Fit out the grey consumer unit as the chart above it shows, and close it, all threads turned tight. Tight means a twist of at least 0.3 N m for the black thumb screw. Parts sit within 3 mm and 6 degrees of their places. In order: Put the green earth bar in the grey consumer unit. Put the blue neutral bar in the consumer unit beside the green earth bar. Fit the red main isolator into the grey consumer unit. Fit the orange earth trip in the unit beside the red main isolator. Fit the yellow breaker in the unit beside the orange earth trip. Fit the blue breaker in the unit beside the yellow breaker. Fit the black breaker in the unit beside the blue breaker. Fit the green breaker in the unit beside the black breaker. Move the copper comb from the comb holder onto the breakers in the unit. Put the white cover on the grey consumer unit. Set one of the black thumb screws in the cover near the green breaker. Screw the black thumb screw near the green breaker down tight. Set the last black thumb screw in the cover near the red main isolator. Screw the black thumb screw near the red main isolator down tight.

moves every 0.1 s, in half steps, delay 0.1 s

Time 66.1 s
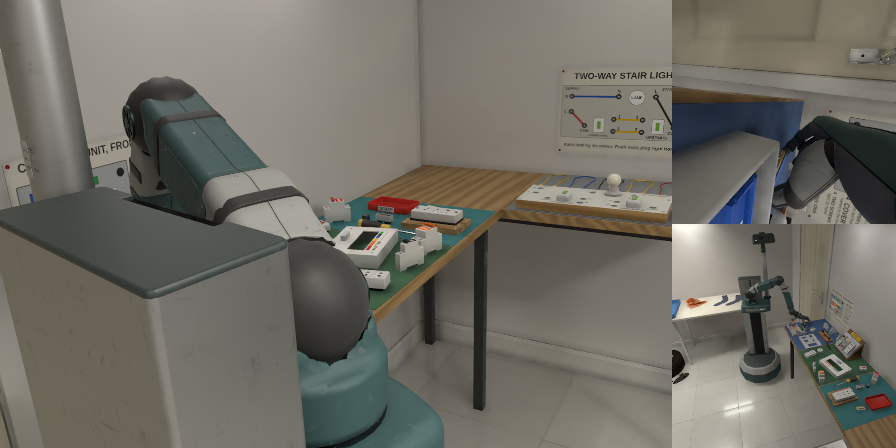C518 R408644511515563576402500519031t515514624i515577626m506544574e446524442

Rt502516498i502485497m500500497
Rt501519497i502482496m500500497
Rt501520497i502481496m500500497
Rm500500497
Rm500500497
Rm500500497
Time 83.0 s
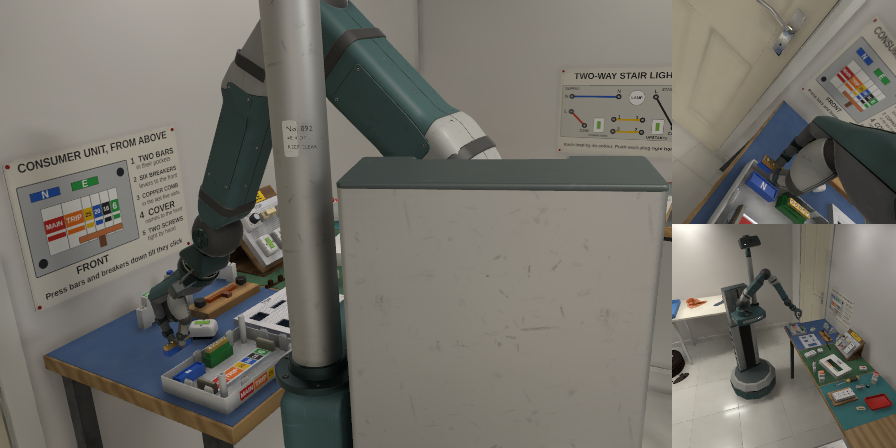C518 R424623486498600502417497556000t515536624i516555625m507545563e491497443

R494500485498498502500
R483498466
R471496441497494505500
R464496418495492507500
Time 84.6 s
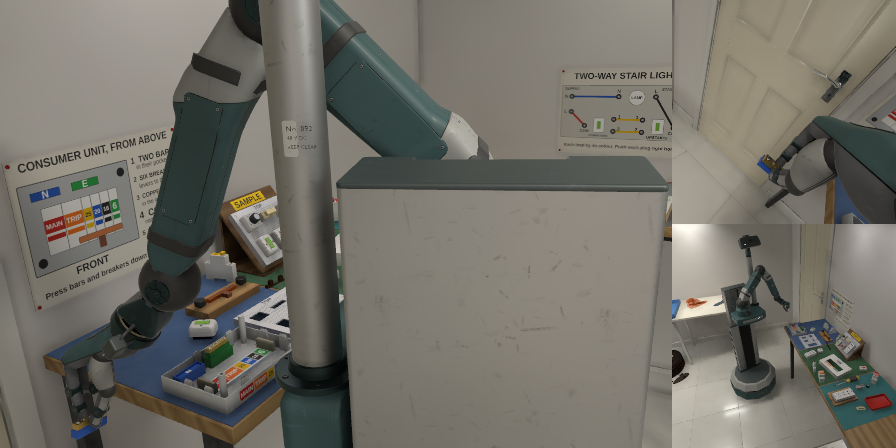C518 R409621431485598486410493542000t516536624i516555625m507545563e485494421

B501500500
B507500500
B518500500
B532500500
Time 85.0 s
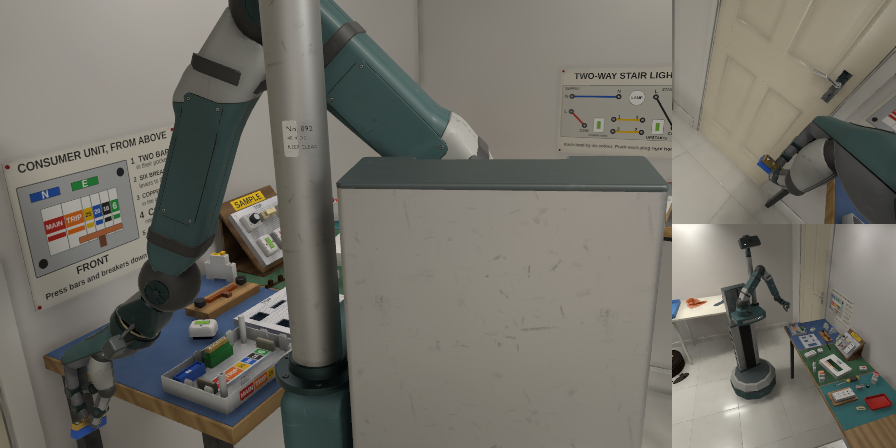C518 R409621431485598486410493542000t516536624i516555625m507545563e485495422

B544500499
B553500499
B559500499
B562500499
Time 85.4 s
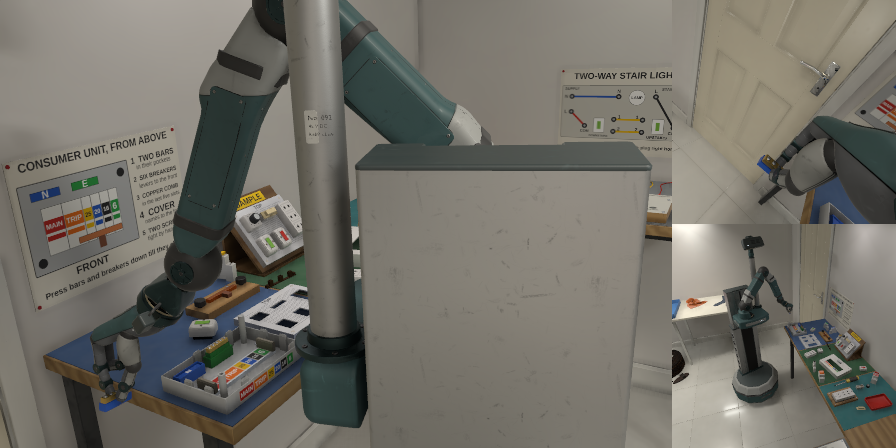C518 R414621449485598486410493542000t516536624i516555625m507545563e490495439

B562500499
B560500500
B555500500
B546500500
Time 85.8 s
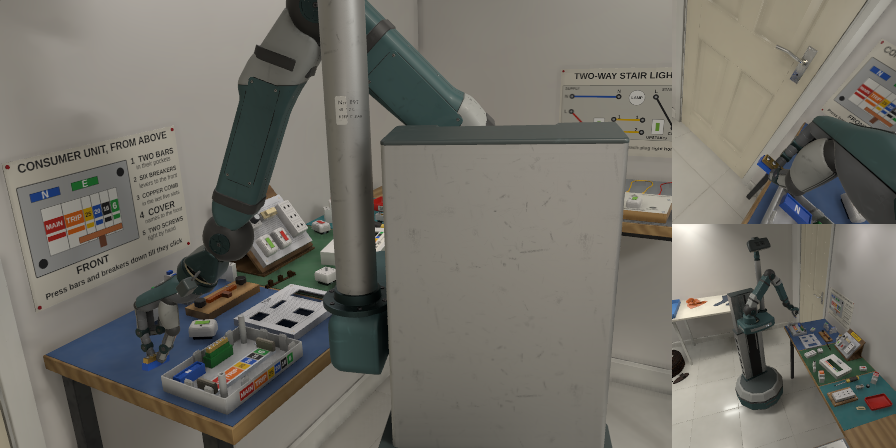C518 R421621475485598485410493542000t516536624i516555625m507545563e497495465

B535500499
B523500500
B510500500
hold
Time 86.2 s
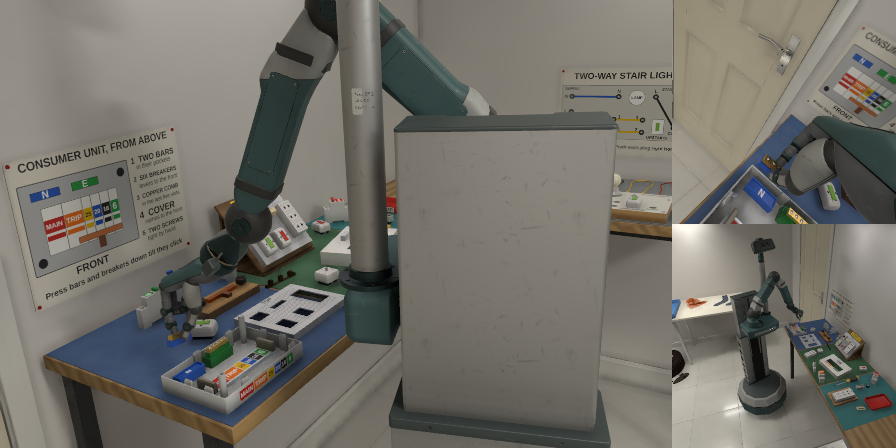C518 R426621491485598485410493543000t516536624i516555625m507545563e502495481

hold
hold
hold
hold
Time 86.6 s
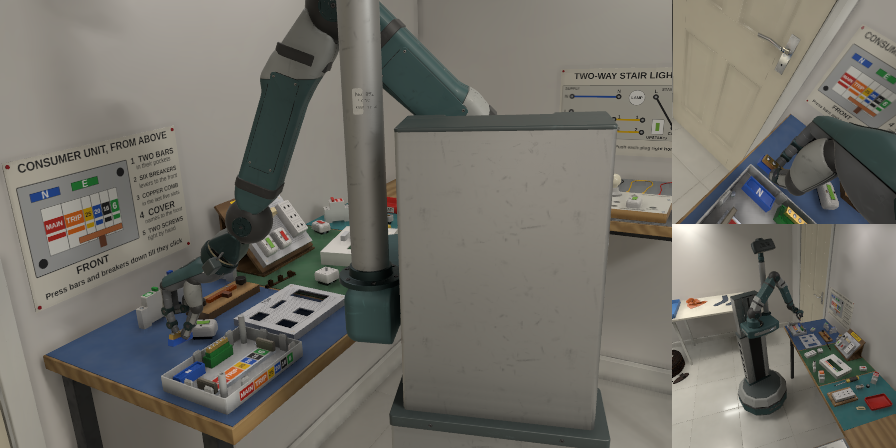C518 R425621491485598485410493543000t516536624i516555625m507545563e502495481

hold
R503500522502502500500
R507500548504504497500
R514502581507508495500
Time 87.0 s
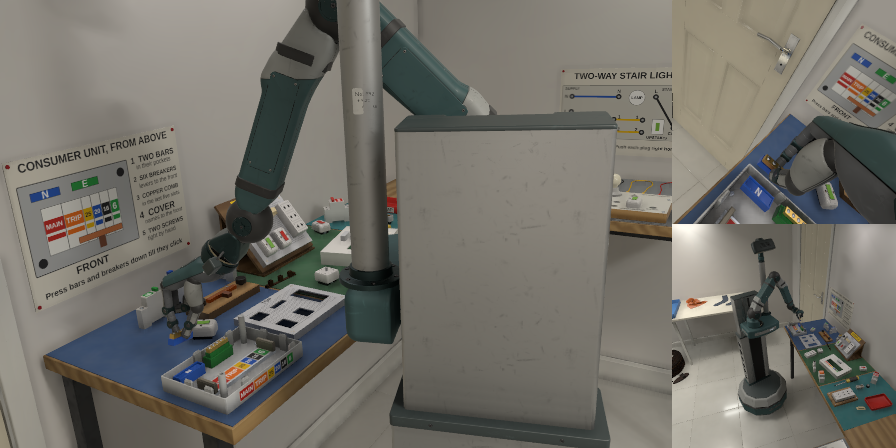C518 R426621494485598487410492543000t516536624i516555625m507545563e502495483

R522504610509510493500
R531504631511512490500
R540502640513512490500
R548502635511512490500
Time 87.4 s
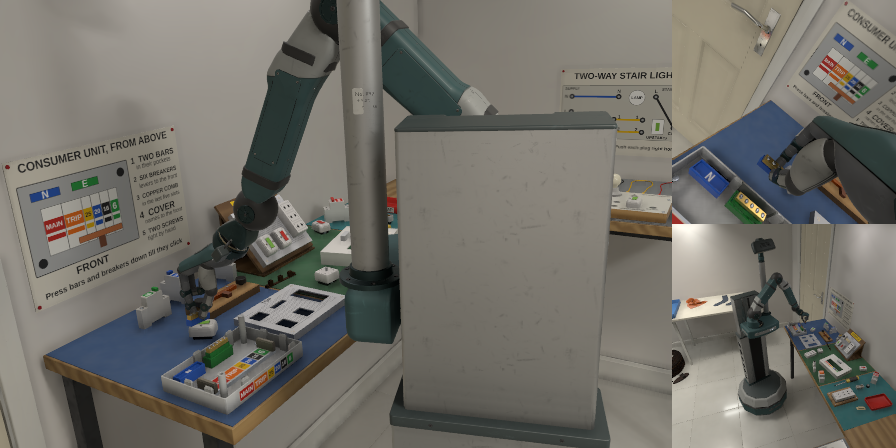C518 R431622518491599494413495550000t516536624i516555625m507545563e504496493

R552502622509512491500
R544502593507508491500
R533502562505504493500
R517500534504502497500
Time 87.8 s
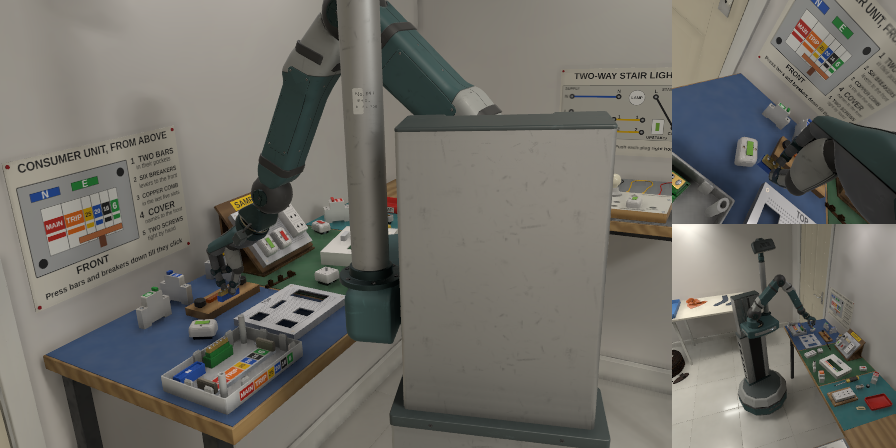C518 R439622539496600500417497555000t516536624i516555625m507545563e507497500

hold
hold
R502500502
hold
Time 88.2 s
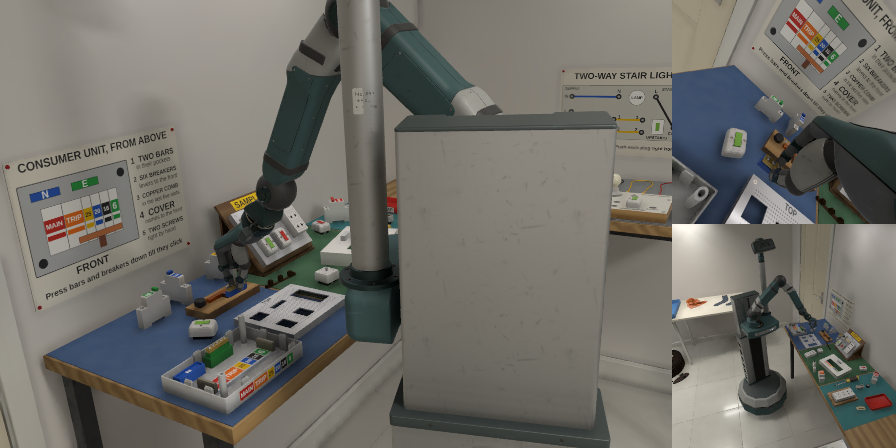C518 R441623543498600502417497556000t516536624i516555625m507545563e508497502

hold
B497500500
B487500500
B473500500
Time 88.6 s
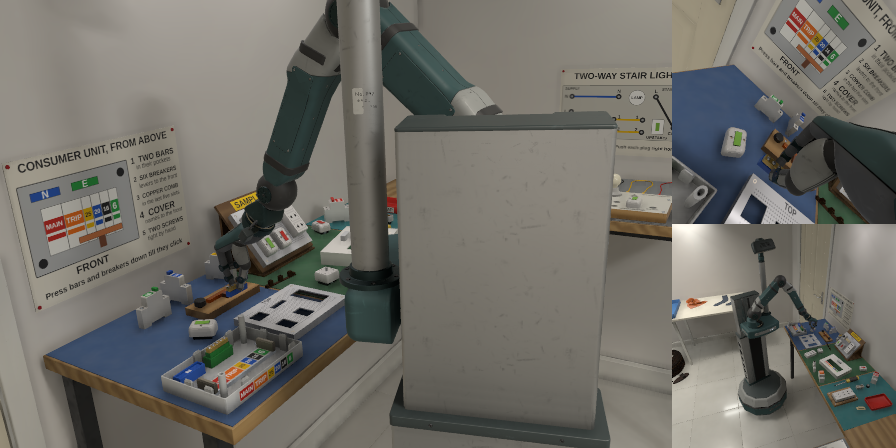C518 R441623543498600502417497556000t516536624i516555625m507545563e508497502

B460500500
B449500500
B442500500
B440500500
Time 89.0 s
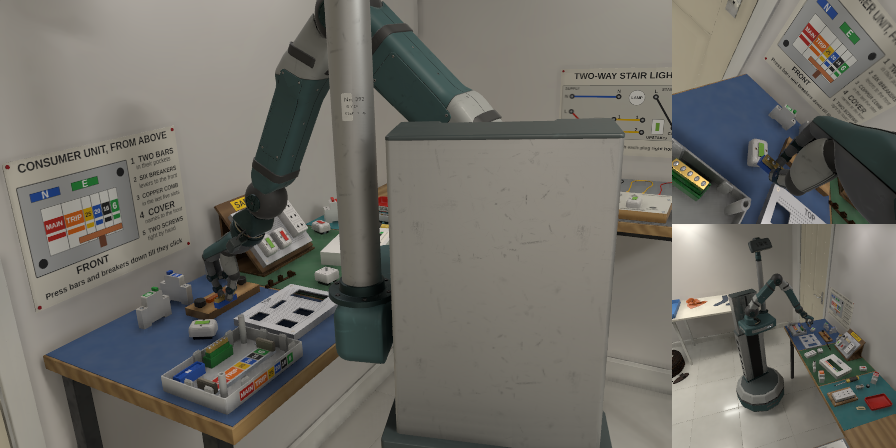C518 R436623528497600502417497556000t516536624i516555625m507545563e504497486

B440500500
B443500500
B451500500
B461500500
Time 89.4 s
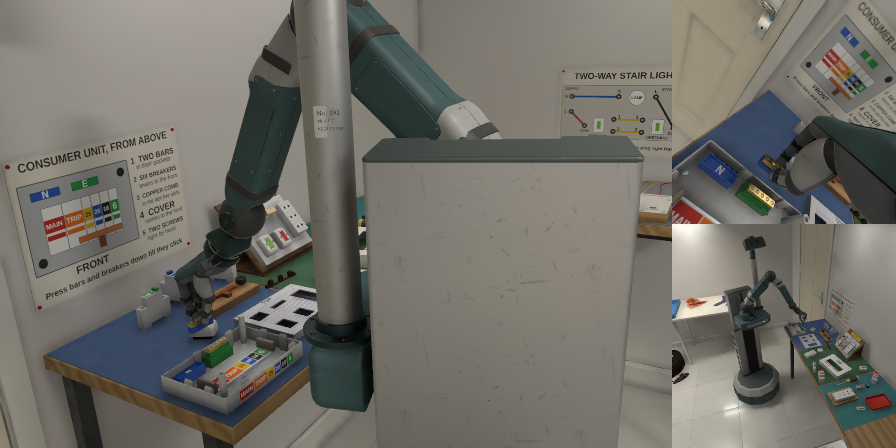C518 R429623500498600502417497556000t516536624i516555625m507545563e495497457

B474500500
B488500500
hold
hold
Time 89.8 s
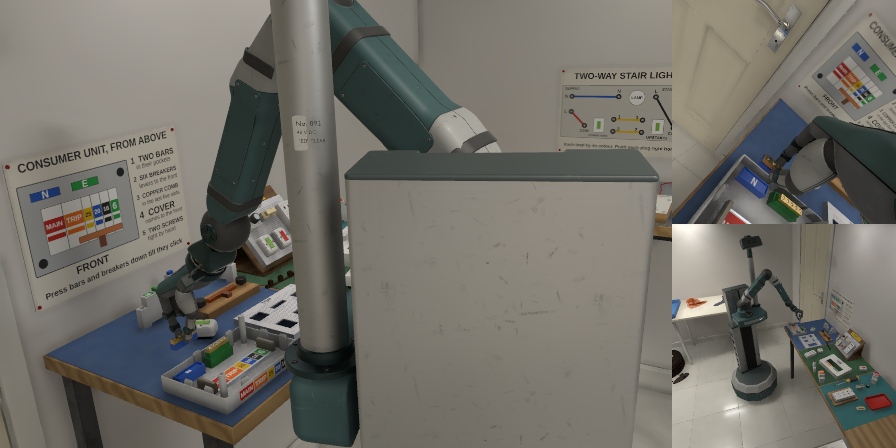C518 R426622491498600502417497556000t516536624i516555625m507545563e493497450

hold
R499498496
hold
hold
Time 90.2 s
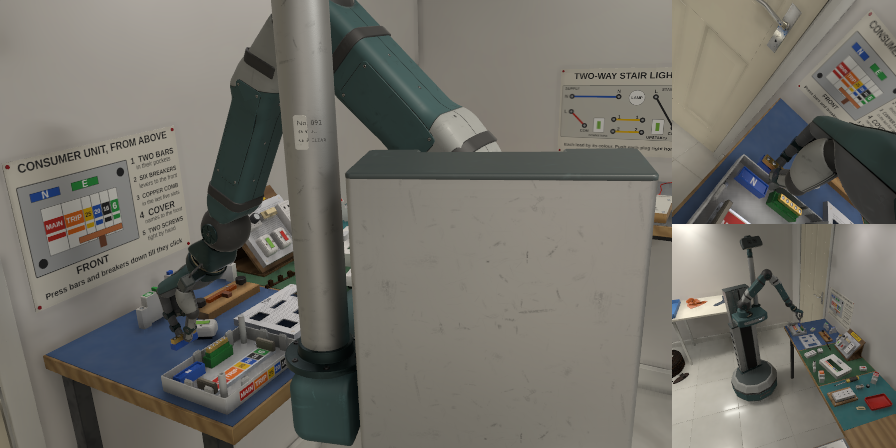C518 R426622491498600502417497556000t516536624i516555625m507545563e493497450

hold
hold
R500510500
R500522502
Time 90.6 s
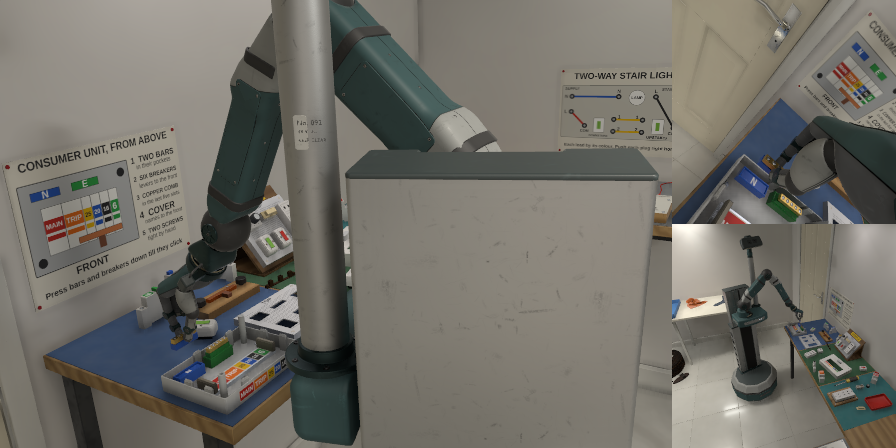C518 R426623491497600502417497556000t516536624i516555625m507545563e493497450

R500526502
R502526502
R502526500
R500526500
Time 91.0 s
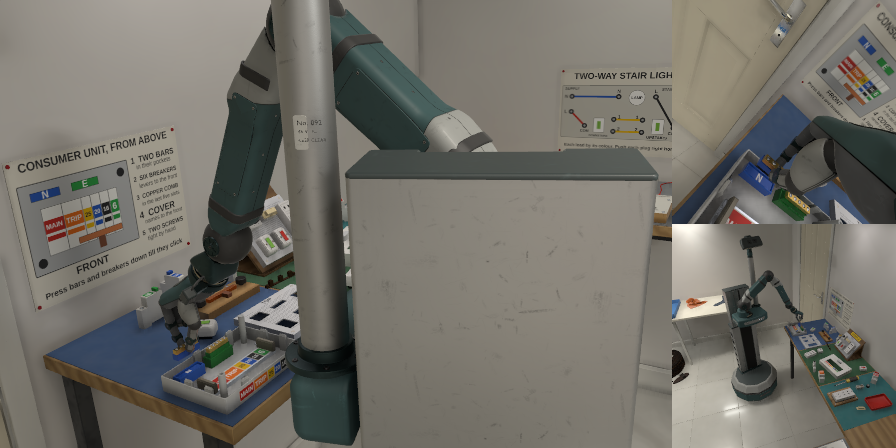C518 R426629491498600502417497556000t516536624i516555625m507545563e490501452

R500524500
R500520500
R500514500
R500508500
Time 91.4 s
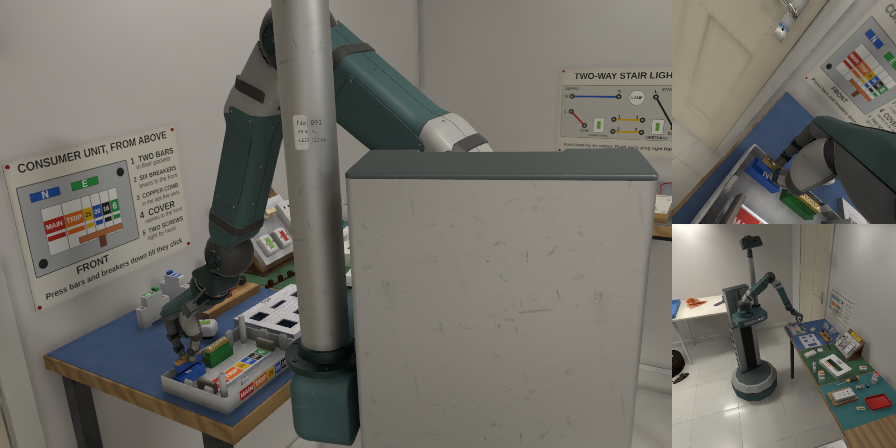C518 R426634491498600502417497556000t516536624i516555625m507545563e488504454

hold
R502502500
hold
hold
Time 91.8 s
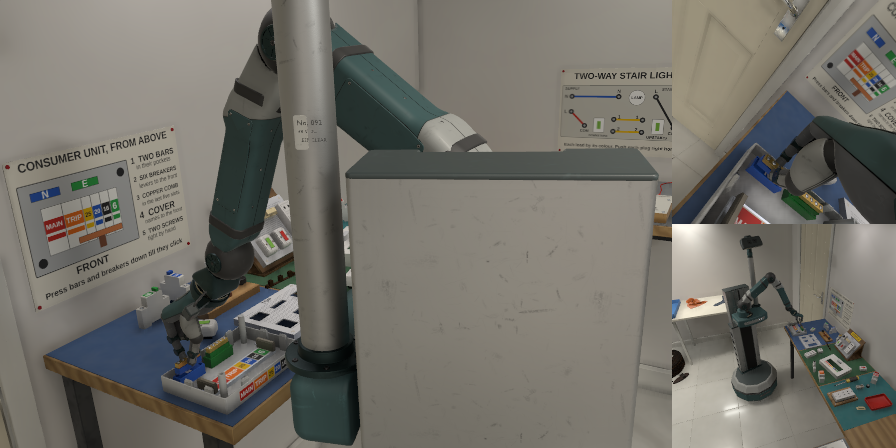C518 R426634491498600502417497556000t516536624i516555625m507545563e487505454

R500502500
R500506500
R500508500
R500508500
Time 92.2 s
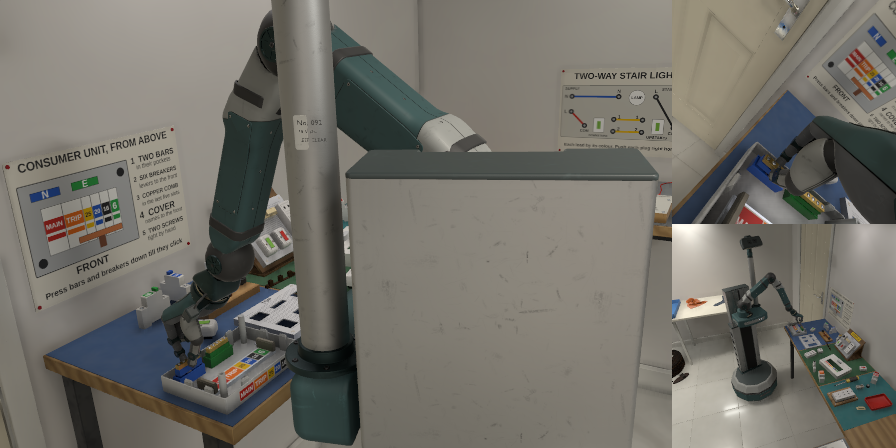C518 R426636491498600502417497556000t516536624i516555625m507545563e487505455

R500506500
R502506500
hold
hold
R500510500t502525489i504477489
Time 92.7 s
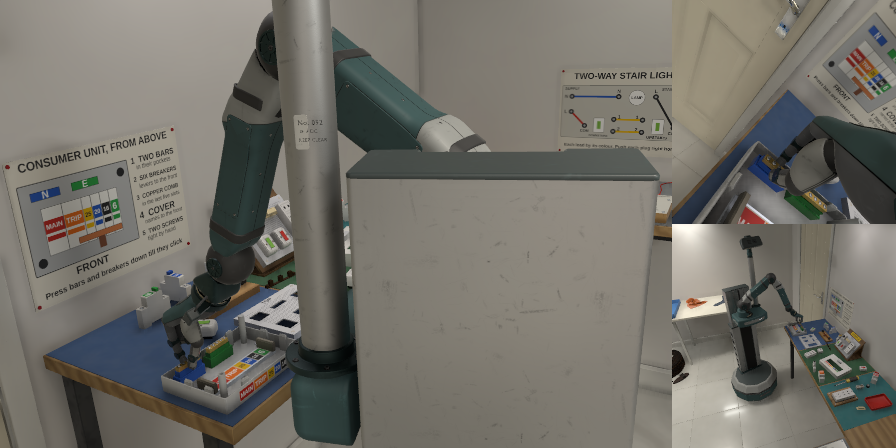C518 R426636491497600502417496556000t516536624i516555625m507545563e486506455

R502514500t504534482i507468482
R502520500
R502526500i506468481
R502534500i507467480
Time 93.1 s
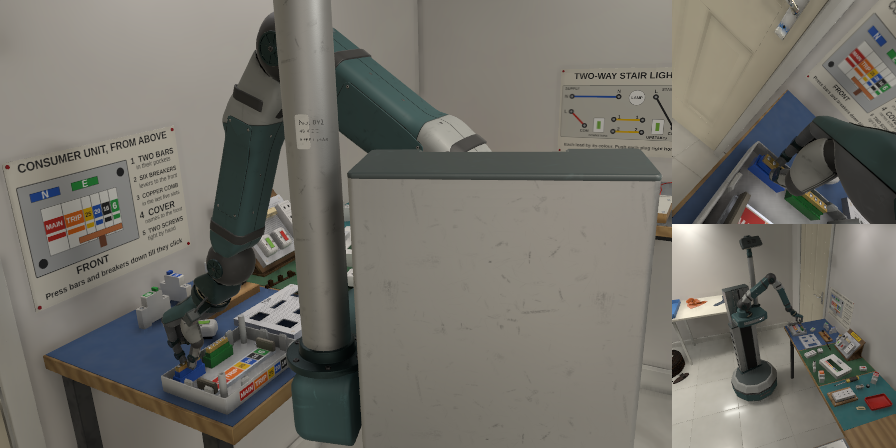C518 R426636492497600503417496556000t515537623i516554625m507545563e486506455

R502538500
R502538500t504532484i506469482
Rt503528488i505473486
R502538500497500496500t502523491i504477489
Rt502518493i503482492m500500501
R502534500t501514496i502486495m500500502
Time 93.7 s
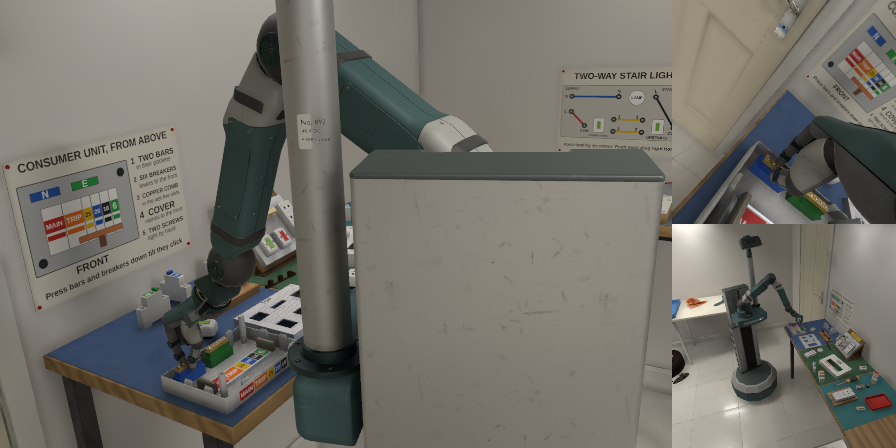C518 R426637492496600503418495557000t516536623i517554625m507545563e486507455

R502518500t501509498i501491497m500499503
R502502500t500505500i500496499m500499504
R502498500t500505499m500499504
R502494500i500495498m500500503
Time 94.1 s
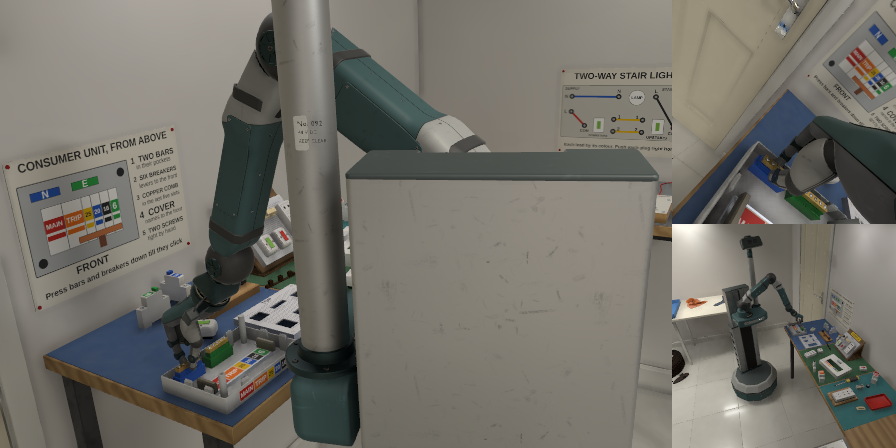C518 R426636492498600502418497556000t516535624i517555625m507544568e487506455

Rt500506498i501493498m500500502
Rt500508498i501490497
Rt500509497
Rt500511497i502488496
Rt500512496i502487495
R502496500t501513496i503486495m500500499
R502494500
Rt501515495i503484494
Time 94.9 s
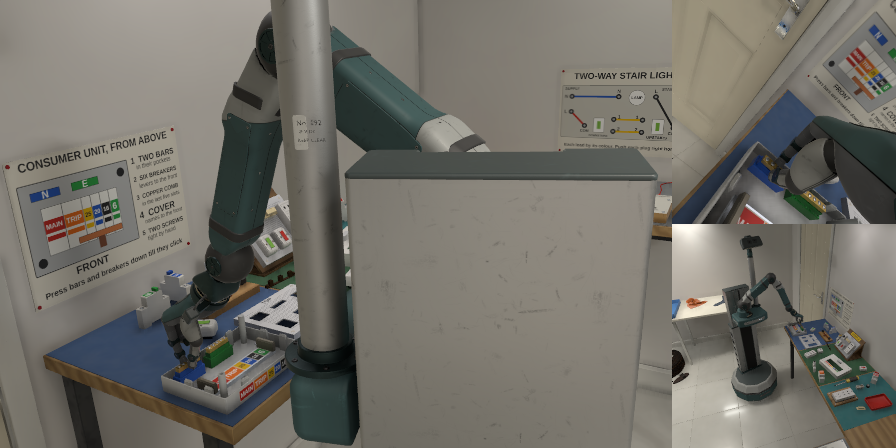C518 R426636492498600502417497556000t516536624i517555626m507544569e487506455

Ri502483493m500500499
Rt500516494i501482492
Rt501517493i501481491
Rt501518493i502480491m500500499
R502494500t501520493i504480491
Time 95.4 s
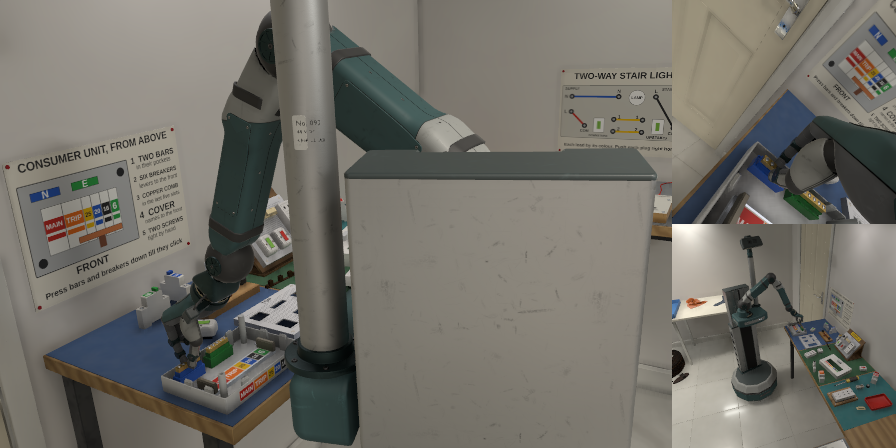C518 R426636492498600502417497556000t516536624i516554625m507544568e487505455

R502492500t501521492i504479490
hold
Rt502522491i505477489m500500499
Rt502523490i504476488
Rt502524490i505475488
Rt502519493i504481492
Rt500506498i501493498
Rt500499500i500501500
Rt500497500i500503500
Rt500495500i499504500
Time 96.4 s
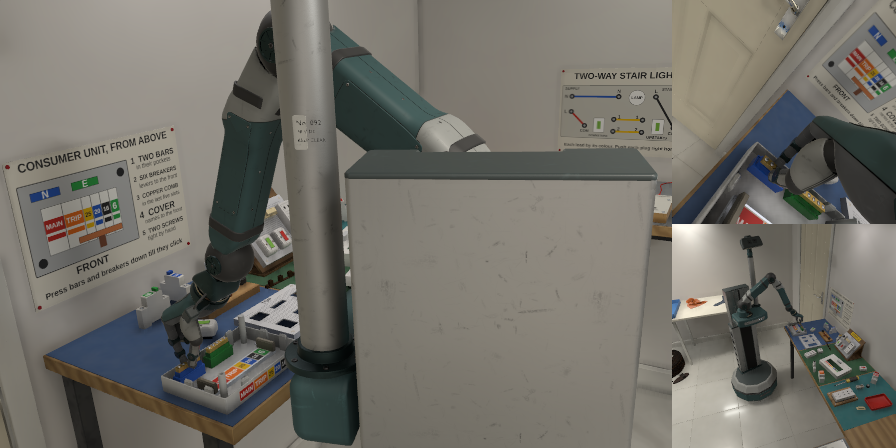C518 R426635492498600502417497556000t516534625i516556626m507544567e487505454

Rt500493500i499509499m500500502
Rt500496500i499507500m500501504
Rt500499500
R500496498t500496500i500506500m499501503
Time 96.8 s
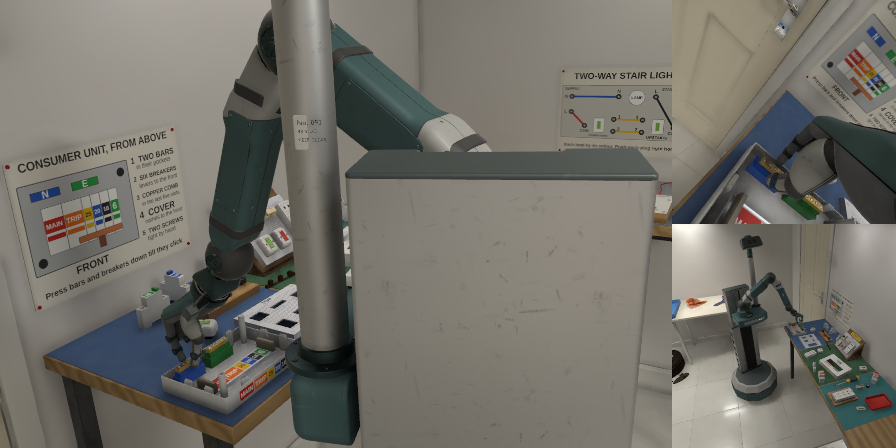C518 R426635492498600502417497556010t515529624i515564626m507544569e487505454

R500468500t500484500i500516500
R502434500t500481500i500519500m500500502
R502396500
R502374498m500499502
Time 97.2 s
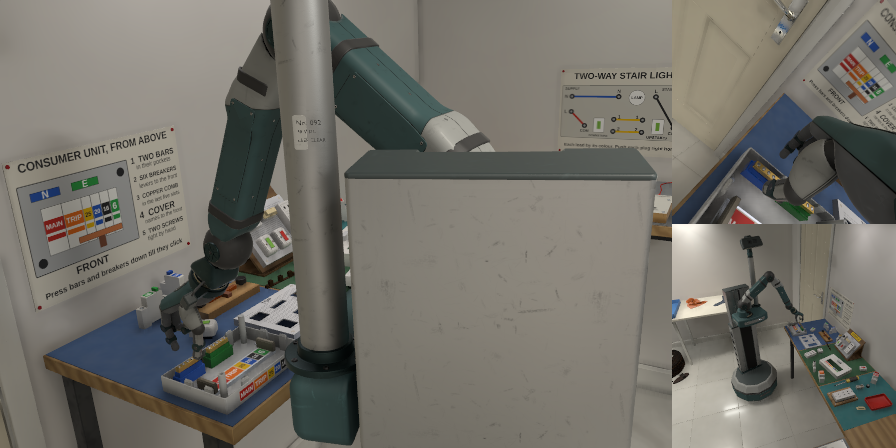C518 R426625492498600502417497556034t515514625i515581626m506545572e494496450

R509380493m500499502
R516404488
R517446475504492497500
R510482460510480497500
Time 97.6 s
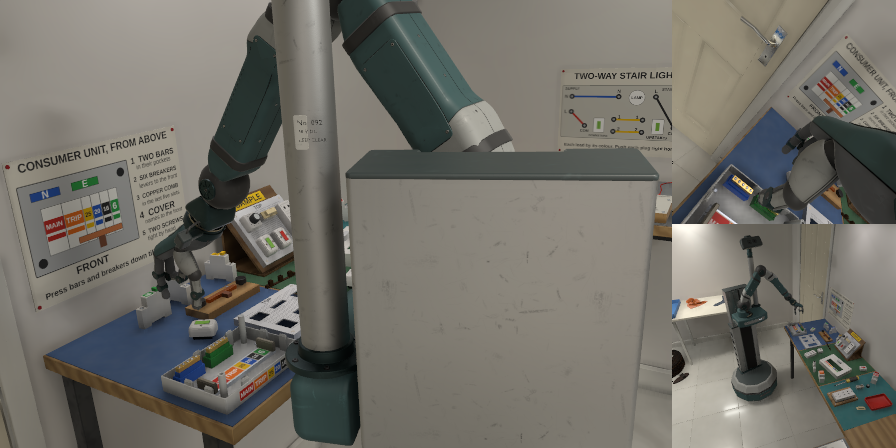C518 R429602490497600502417496556039t515509624i515584626m506544574e506485441

R486500429523454493500
R459500399539430488500
R448502378549414489500
R450502374551412491500
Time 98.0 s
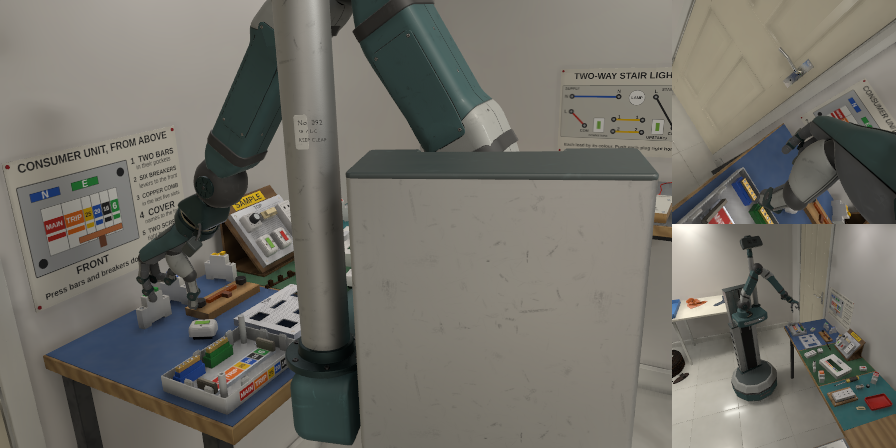C518 R425601474498597524402494518039t515509624i515584626m506544574e506483433

R460502391544428494500
R472502419530448498500
R487502453516472498500
hold
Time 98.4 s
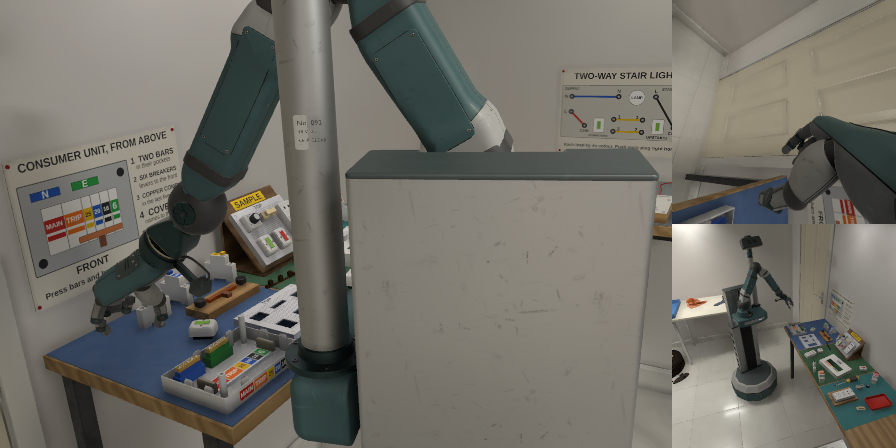C518 R417601455485587547405500470039t515509624i515584626m506544574e504483427

hold
hold
hold
hold
R500500500 B501500500
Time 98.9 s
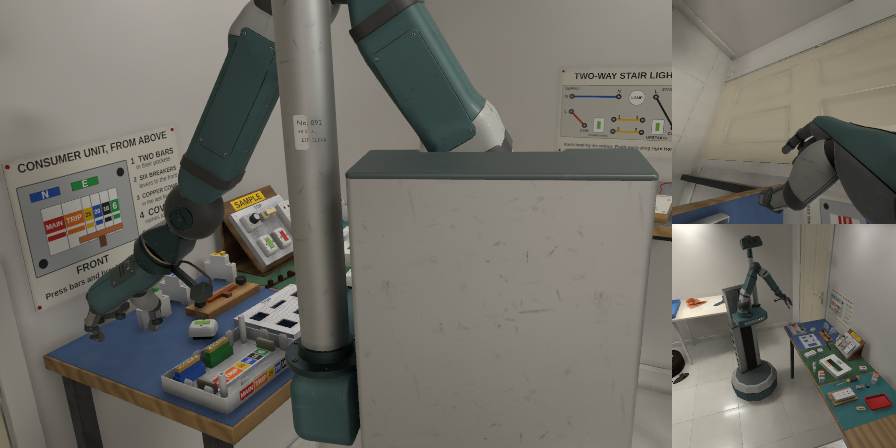C518 R417601454484587547405500468039t515509624i515584626m506544574e504483427

B504500500
B509500499
B515500498
R500500502 B520500497
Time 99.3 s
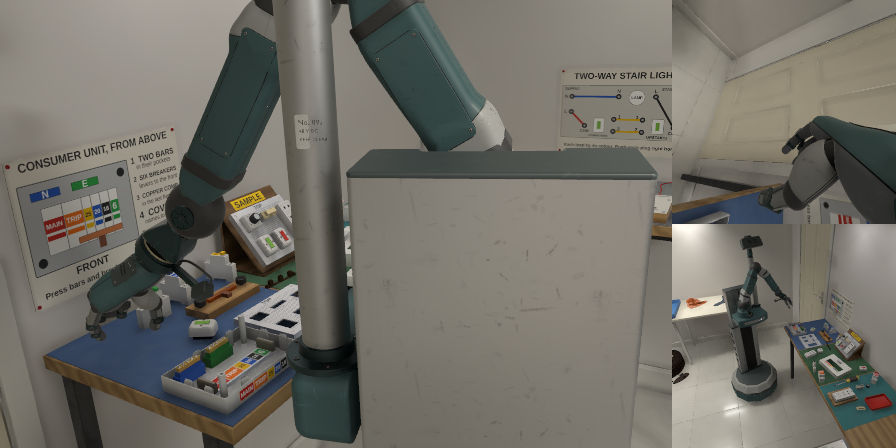C518 R417601455485587547405500468039t515509624i515584626m506544574e504483429

B524500497
B529500496
B534500496
B538500495
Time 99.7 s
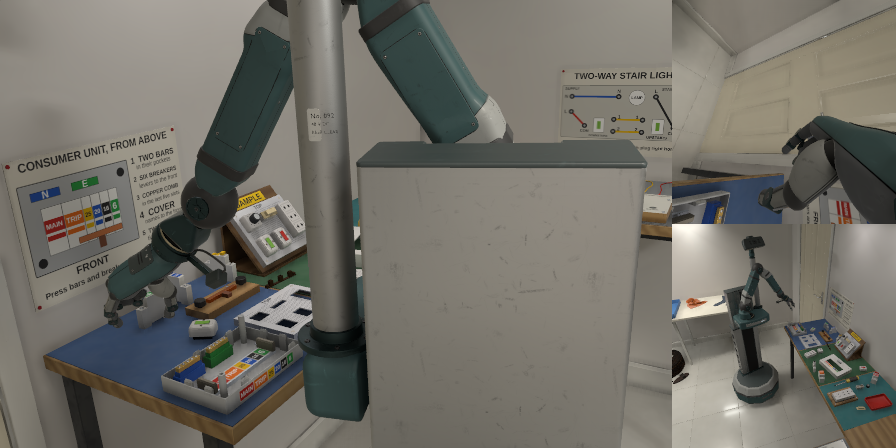C518 R421601468485587547405500469039t515509624i515584626m506544574e508483443

B542500494
B546500494
B550500494
B554500493
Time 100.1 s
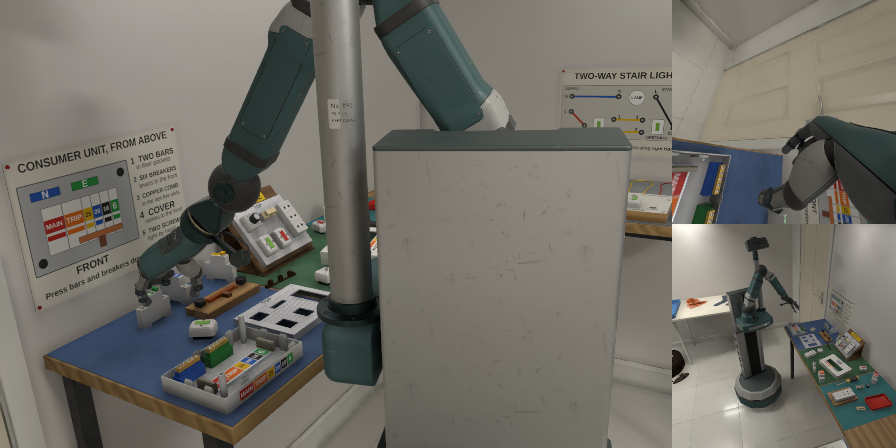C518 R428601488486587548404500471039t515509624i515584626m506544574e514483462

B557499492
B560499492
B563499494
B566500494
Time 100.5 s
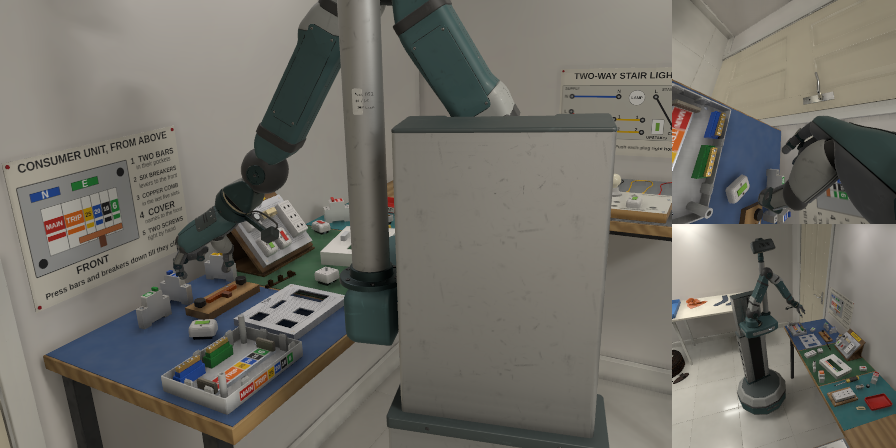C518 R437601515487587548404500473039t515509624i515584626m506544574e523483488

B568500493
B570499491
B571499490
B573499492
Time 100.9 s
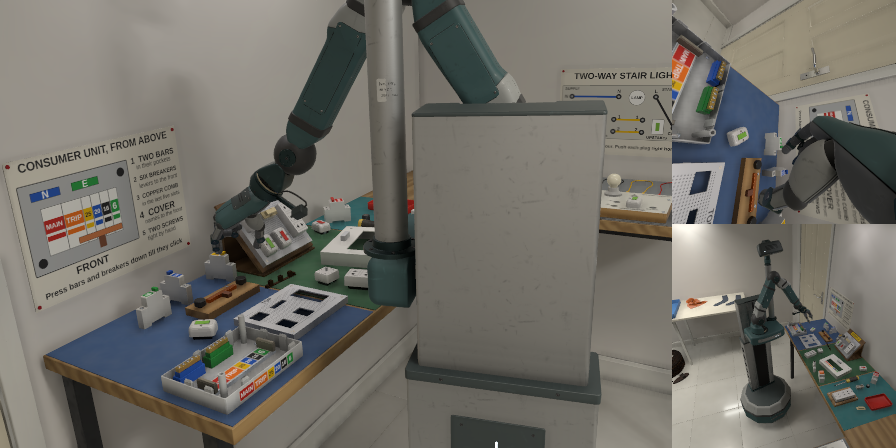C518 R448601547488587548403500476039t515509624i515584626m506544574e534483517

B574499492
B575499492
B575499492
B575499492
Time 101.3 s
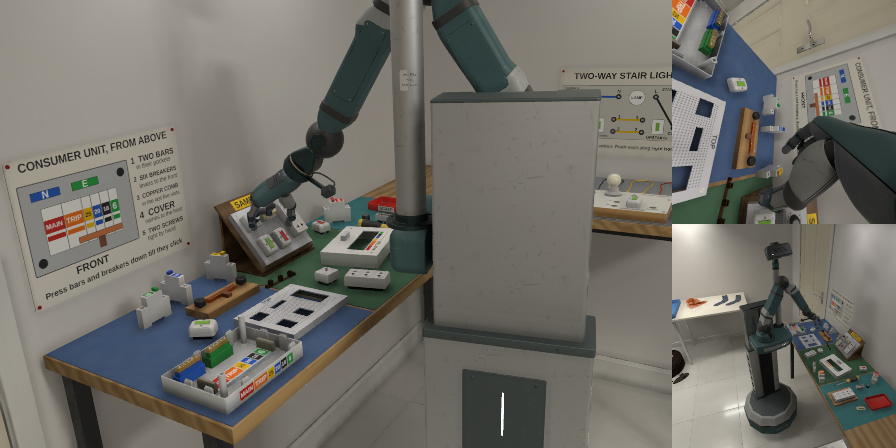C518 R462601580489587548402500478039t515509624i515584626m506544574e546483549

B574499492
B574500492
B573500492
B572499491
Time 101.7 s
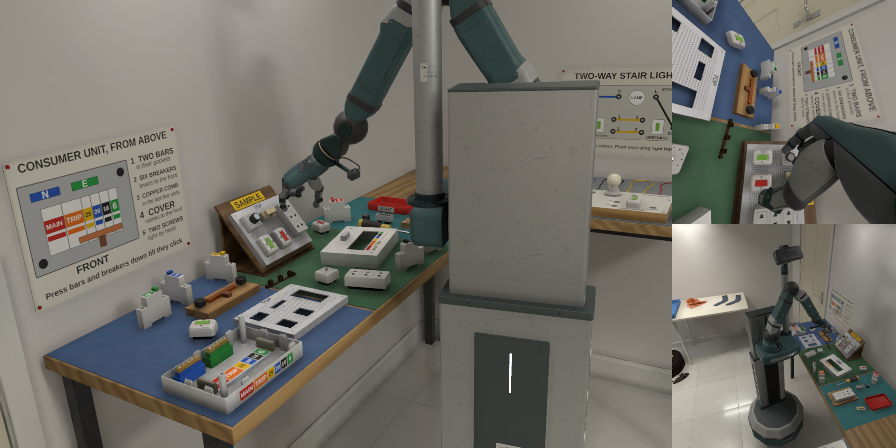C518 R475601612491587549402500481039t515509624i515584626m506544574e560483579

B570499490
B568499492
B565500493
B563500494
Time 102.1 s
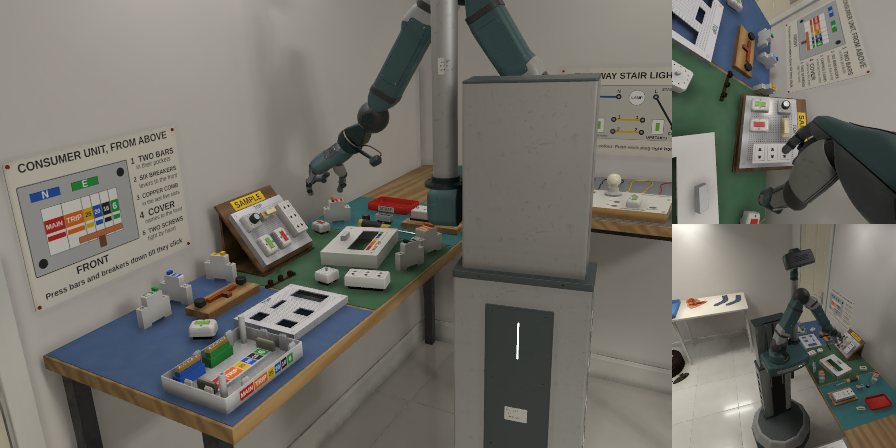C518 R490601644492587549401500484039t515509624i515584626m506544574e573483607

B561500493
B558499492
B554499492
B550500495
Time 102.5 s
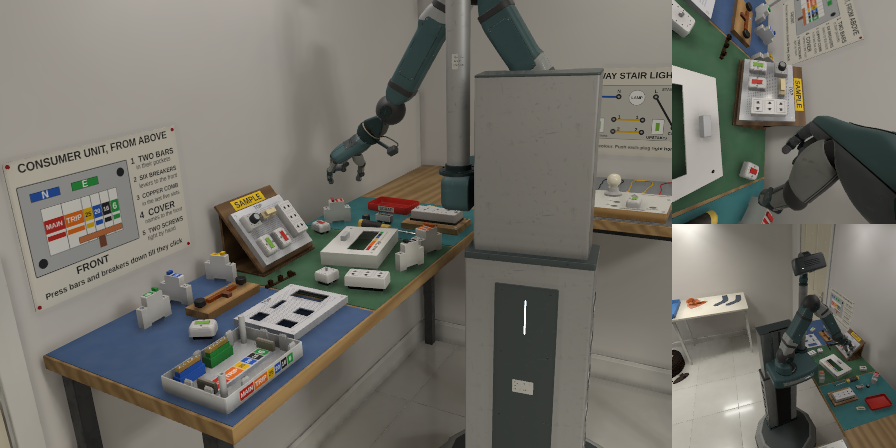C518 R501601667493587549401500485039t515509624i515584626m506544574e581483625

B546500496
B542500495
B538500494
B534500496
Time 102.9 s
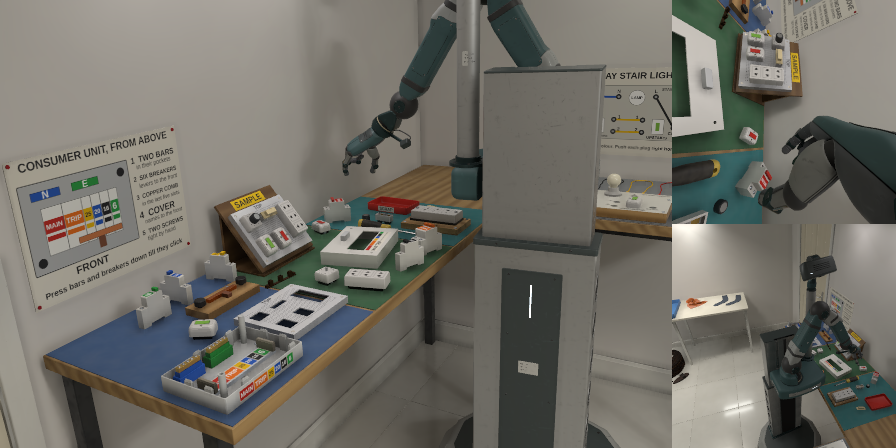C518 R512601689494587549401500487039t515509624i515584626m506544574e593483648

B530500496
B525500497
B520500497
B515500498
